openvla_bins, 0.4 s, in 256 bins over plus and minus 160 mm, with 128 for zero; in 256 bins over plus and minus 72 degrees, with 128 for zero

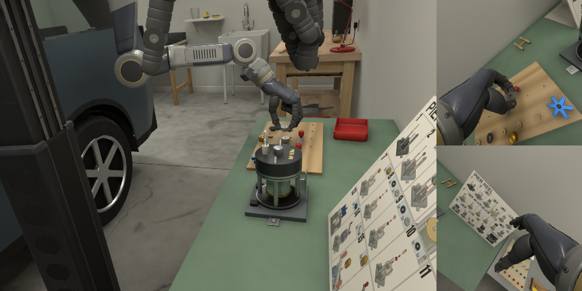R 4 -71 251, 8 91 42, 99 -4 -11, 96, tips 15 -12 123, 21 106 124, 4 106 125, -13 107 122, -28 104 102. L 191 -56 917, 8 91 41, -96 -4 29, 16, tips 14 -30 125, 23 -60 126, 6 -62 125, -10 -43 56, -22 -42 51. Base. Camera 1288, -8 -91 -42

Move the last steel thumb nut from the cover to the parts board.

128 128 128 128 128 128 255 128 128 128 128 128 128 128 128 128 128 128 128 128 128 128 129 153 148 130 145 136 4 129 127 127 128 128 128 128 128 128 128 128 128 128 128 128 128 128 128
